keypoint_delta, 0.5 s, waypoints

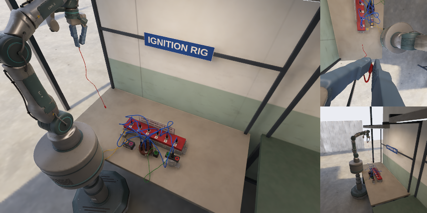R -431 443 895, -8 99 -9, -67 -12 -73, 8. Base. Camera 1179, 1 71 70, 100 -2 0

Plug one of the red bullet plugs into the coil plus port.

R500500500495499494505501506
